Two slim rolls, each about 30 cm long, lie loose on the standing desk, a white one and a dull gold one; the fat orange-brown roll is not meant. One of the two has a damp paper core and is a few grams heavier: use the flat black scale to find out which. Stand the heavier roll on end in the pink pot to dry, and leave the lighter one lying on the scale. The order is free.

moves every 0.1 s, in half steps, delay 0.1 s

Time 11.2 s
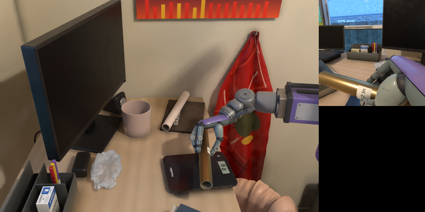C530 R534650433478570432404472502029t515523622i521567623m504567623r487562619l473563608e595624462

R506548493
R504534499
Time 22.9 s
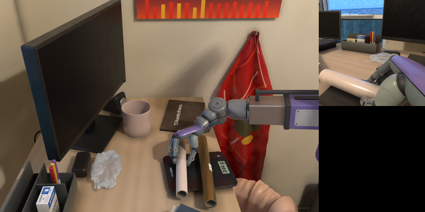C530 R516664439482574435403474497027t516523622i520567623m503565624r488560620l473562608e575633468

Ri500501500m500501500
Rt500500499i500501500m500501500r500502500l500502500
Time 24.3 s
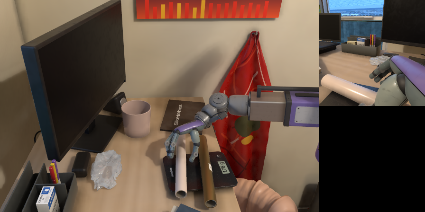C530 R516658439482574435403475497055t515512622i521583623m504583623r487583620l473584606e576627468

R504476501
hold
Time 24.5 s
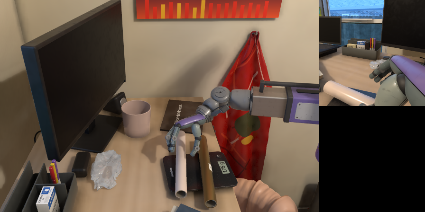C530 R517653439482574436403475497055t515512622i521583623m504583623r487583620l473584606e576623468

hold
hold
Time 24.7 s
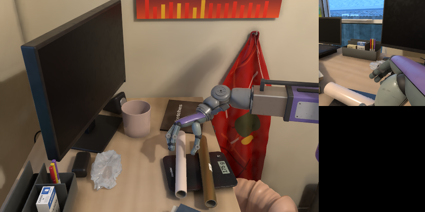C530 R517652439482574435403475497055t515512622i521583623m504583623r487583620l473584606e576622468

hold
hold
R501498502
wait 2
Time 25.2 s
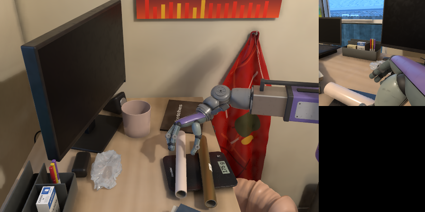C530 R517652439482574435403474497055t515512622i521583623m504583623r487583620l473584606e576622468

hold
R520498493
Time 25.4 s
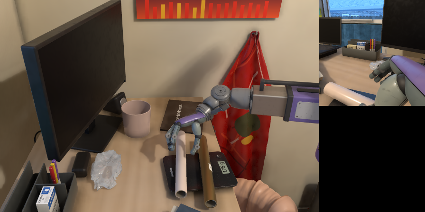C530 R517652439482574435403474497055t515512622i521583623m504583623r487583620l473584606e576622468

R541498483498500500500
R562496472496500501500
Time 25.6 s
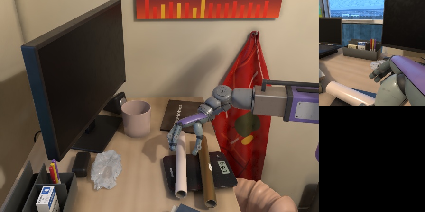C530 R519652438482574435403474497055t515512622i521583623m504583623r487583620l473584606e578622467

R574498467494500501500
R572514468494500501500
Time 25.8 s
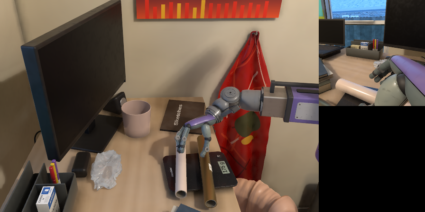C530 R526651434482573434403474498055t515512622i521583623m504583623r487583620l473584606e584623465

R558532475
R532544487
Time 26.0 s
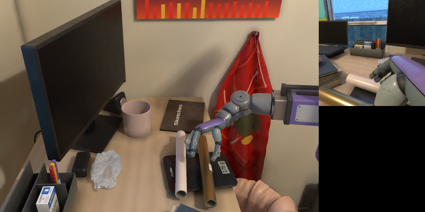C530 R533654431482571433404474499056t515512622i521583623m504583623r487583620l473584606e592624462

R512548495499498498500
R502540500
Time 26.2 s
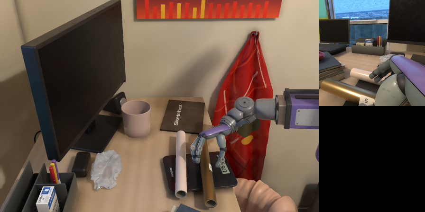C530 R536659430482571432403474498056t515512622i521583623m504583623r487583620l473584606e596628461

R501528502500500500500
R501514502
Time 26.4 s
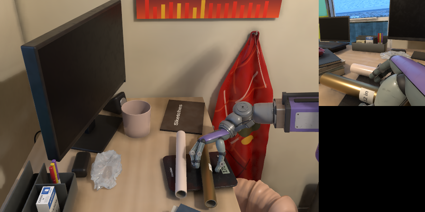C530 R536663430483571432403474498056t515512622i521583623m504583623r487583620l473584606e595632461

R502504500
hold
